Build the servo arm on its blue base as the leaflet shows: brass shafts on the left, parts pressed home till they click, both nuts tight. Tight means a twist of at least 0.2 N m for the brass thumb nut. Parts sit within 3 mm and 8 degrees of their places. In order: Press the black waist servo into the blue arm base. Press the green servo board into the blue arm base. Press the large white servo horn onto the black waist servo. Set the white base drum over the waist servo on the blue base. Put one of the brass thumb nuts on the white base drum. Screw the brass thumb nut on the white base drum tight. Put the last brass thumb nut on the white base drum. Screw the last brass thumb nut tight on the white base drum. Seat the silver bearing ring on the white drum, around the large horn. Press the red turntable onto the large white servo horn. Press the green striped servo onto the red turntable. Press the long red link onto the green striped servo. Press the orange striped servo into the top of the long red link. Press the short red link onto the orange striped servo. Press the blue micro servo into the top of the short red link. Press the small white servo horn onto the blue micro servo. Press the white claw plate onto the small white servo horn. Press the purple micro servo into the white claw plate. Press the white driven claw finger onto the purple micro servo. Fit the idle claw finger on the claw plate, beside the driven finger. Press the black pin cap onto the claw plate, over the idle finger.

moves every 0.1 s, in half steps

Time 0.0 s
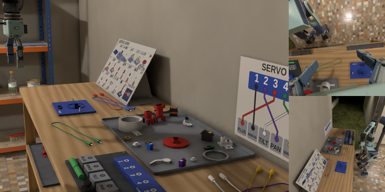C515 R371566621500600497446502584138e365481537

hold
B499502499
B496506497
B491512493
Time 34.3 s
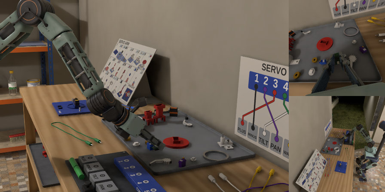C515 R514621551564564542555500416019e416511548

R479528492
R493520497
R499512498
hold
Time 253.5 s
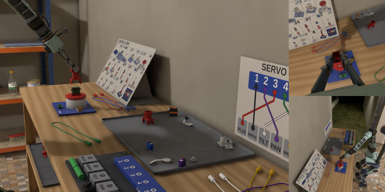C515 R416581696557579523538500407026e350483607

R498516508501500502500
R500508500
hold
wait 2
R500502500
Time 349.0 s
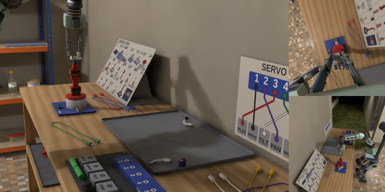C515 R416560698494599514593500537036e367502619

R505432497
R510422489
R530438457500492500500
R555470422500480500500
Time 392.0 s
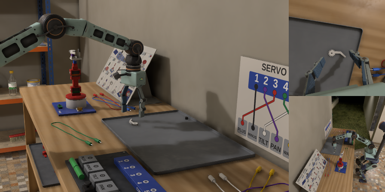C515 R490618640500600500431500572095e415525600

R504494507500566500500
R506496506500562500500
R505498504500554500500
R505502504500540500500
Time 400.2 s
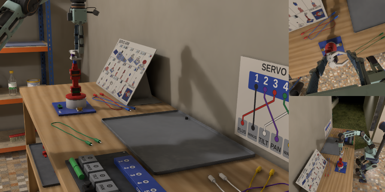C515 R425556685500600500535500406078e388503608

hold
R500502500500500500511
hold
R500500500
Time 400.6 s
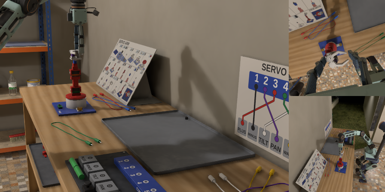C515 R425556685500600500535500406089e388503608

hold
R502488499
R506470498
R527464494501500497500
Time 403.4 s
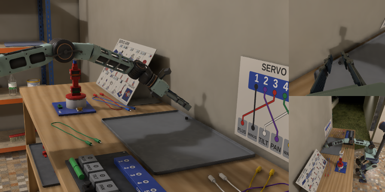C515 R550616658581558509511500401036e421549609

R507524500
R502514503
hold
hold
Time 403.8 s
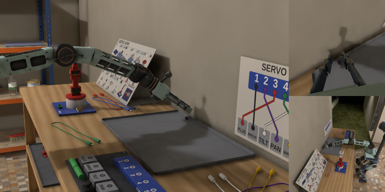C515 R551618658581557509511500401036e422553609

hold
hold
R497514499500500500494
R496528498
R497536499
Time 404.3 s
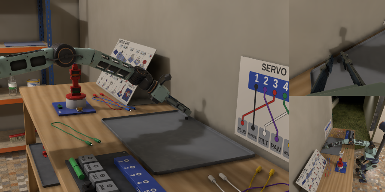C515 R550622658581557509511500401030e421554610

R499532498
R500524500
R500516500
hold
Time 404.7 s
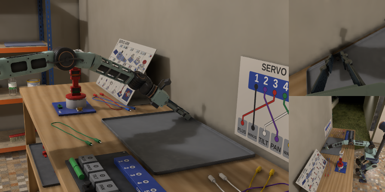C515 R550627658581557509511500401030e422558610

R500504500
R500502500
R500502500500500500470
hold
hold
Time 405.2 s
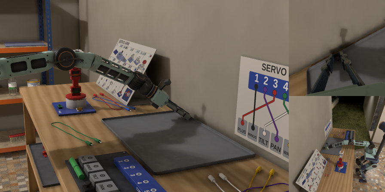C515 R550627658582557509511500401020e421558611

hold
hold
hold
hold
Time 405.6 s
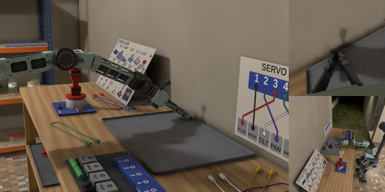C515 R550627658582557509511500401013e422558610

hold
R500478500
R497454499
R489428502
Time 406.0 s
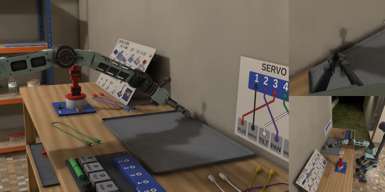C515 R550622658582557509511500401013e421554610

R477418505501502502500
R460404511500504500500
R441400516498506501500
R428408518498506501500
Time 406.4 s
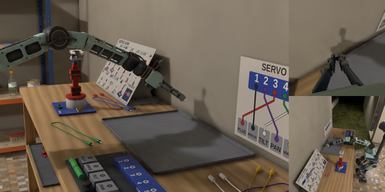C515 R542603660582557508509500400013e414535611

R419412521498506501500
R410418522498506501500
R406424524498506501500
R404432524498508501500
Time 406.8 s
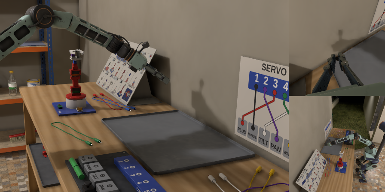C515 R523585665582557505506500400013e399516613

R400434526498508501500
R399440527500508500500
R397442528501508502500
R395446529498508501500
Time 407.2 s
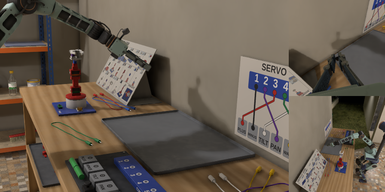C515 R501571671582557501501501400013e383504612

R394450527498508501500
R392452529498508501500
R391452530498508501500
R389456531498508501500
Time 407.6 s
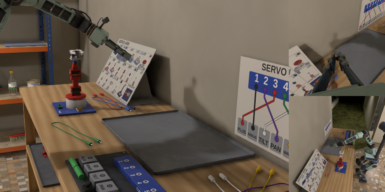C515 R478561676582557497496500400013e371497610

R389460531498508501500
R389460531500506500500
R387464532500506500500
R385466531500506500500
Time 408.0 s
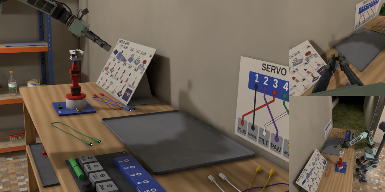C515 R454552682582557494492501400013e361493609

R383468532498508501500
R386472533
R386478533499506498500
R397486528
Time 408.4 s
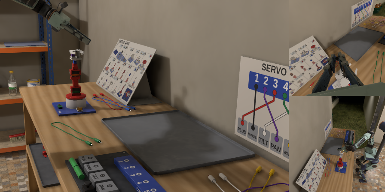C515 R429546689581557490488500401013e353493611

R410494527
R432506520498502501500
R455516512
R480518506
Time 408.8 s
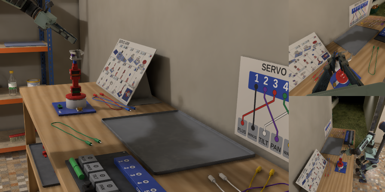C515 R414546693581557489486500401013e349495614

R494516502
R500510500
R500504500
hold
hold
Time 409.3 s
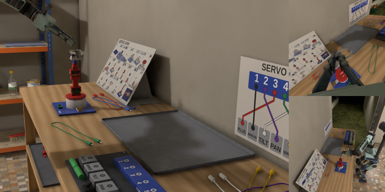C515 R413549693581557489486500401013e348496615

hold
hold
R512502500
R522502498
R528504496
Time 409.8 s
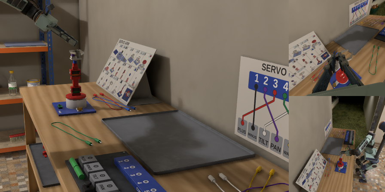C515 R416549693581557488486500401013e349496615

R527502497
R521502496
R515502498
hold
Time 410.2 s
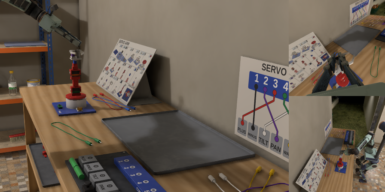C515 R420549692581557488486500401013e351496615

hold
hold
R500504500
R500508500
R500510500
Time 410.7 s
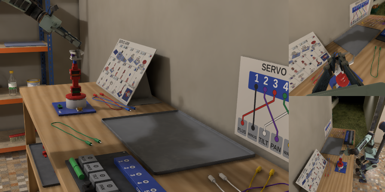C515 R420550692581557489486500401013e351496615

R500508500
R500508500
R499508498
R500508500e493500500
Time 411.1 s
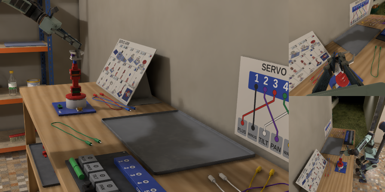C515 R420552692581557488486500401013e351496615

hold
hold
R500502500
R500502500501500502500
R500504500
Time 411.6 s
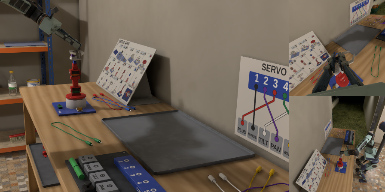C515 R420552692581557489486500401013e350496615

R500510500
R500514500
R500516500
R501516502
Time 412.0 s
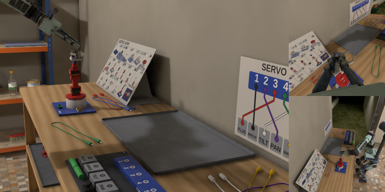C515 R420553692582557489486501401013e350496615

R499516503
R499510503
R497504502
R497498502
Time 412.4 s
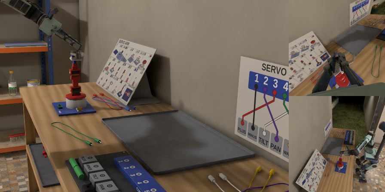C515 R420553692582557489486500401013e350496615

R498496501
R500496500
hold
hold
